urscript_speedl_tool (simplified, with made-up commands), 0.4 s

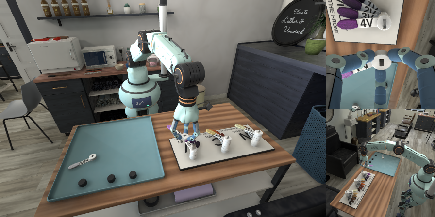R 73 419 461, -1 100 0, -24 0 -97, 24, tips 0 -18 146, 18 11 146, -18 10 145. Base. Camera 567, -2 53 85, 100 3 0

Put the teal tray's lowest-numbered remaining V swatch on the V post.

speedl(in_tool([0.093, -0.032, -0.029, 0.00, 0.00, 0.27]), a=5)
rq_move(238)
set_thumb([0.000, 0.000, 0.000])
set_index([0.000, 0.000, 0.000])
set_middle([0.000, 0.000, 0.000])
set_base([0.000, 0.000, 0.000])
